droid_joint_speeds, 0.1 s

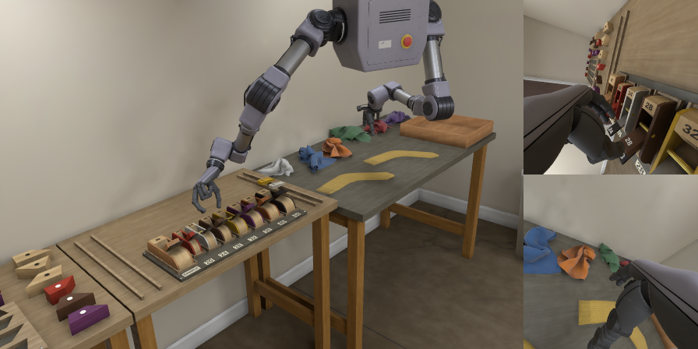R joints -29 -4 127 158 57 -161, 330 -196 1021, 7 -13 -99, 94 -32 11, 96, tips 15 -12 123, 26 105 124, 5 106 125, -16 106 122, -40 102 103. L joints -46 51 85 18 -80 98, -2 681 973, -59 -7 -80, 12 -99 0, 43, tips 15 -17 124, 23 -76 125, 5 -76 125, -11 -40 66, -27 -38 59. Torso joints 787. Base. Camera -1446 1015 1698, 87 -32 -39, -37 -93 -6

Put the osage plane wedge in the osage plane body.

[0.00, 0.00, 0.00, 0.00, 0.00, 0.00, 0.00, 0.000, 0.000, 0.000, 0.000, 0.000, 0.000, 0.000, 0.000, 0.000, 0.000, 0.000, 0.000, 0.000, 0.000, 0.000, -0.13, -0.18, 0.63, -0.61, 0.02, 0.02, 0.55, 0.000, 0.000, 0.000, 0.000, 0.000, 0.000, 0.000, 0.000, 0.000, 0.000, 0.000, 0.000, 0.000, 0.000, 0.000, 0.000, 0.000, 0.000, 0.00]
